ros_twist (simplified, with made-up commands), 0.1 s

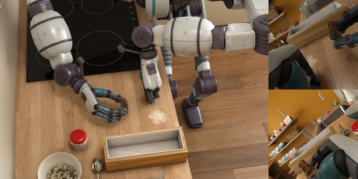R 595 -388 66, 21 95 -24, 98 -21 3, 25, tips 22 36 153, 30 81 154, 6 81 154. L 529 -271 21, 0 0 -100, -98 -18 0, 7, tips 22 -39 153, 23 -77 155, 9 -56 78. Camera 1590 -457 1418, -62 7 -78, 14 99 -2

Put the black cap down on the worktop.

right_twist: {linear: {x: -0.002, y: 0.000, z: -0.028}, angular: {x: 0.00, y: 0.00, z: 0.00}}
right_gripper: {position: 0.010}
right_thumb: {thumb_x: 0.000, thumb_y: 0.000, thumb_z: 0.000}
right_index: {index_x: 0.000, index_y: 0.000, index_z: 0.000}
right_middle: {middle_x: 0.000, middle_y: 0.000, middle_z: 0.000}
left_twist: {linear: {x: -0.001, y: -0.001, z: 0.009}, angular: {x: 0.00, y: 0.00, z: 0.00}}
left_gripper: {position: 0.004}
left_thumb: {thumb_x: 0.000, thumb_y: 0.051, thumb_z: 0.010}
left_index: {index_x: 0.000, index_y: -0.049, index_z: 0.010}
left_middle: {middle_x: 0.000, middle_y: 0.000, middle_z: 0.000}
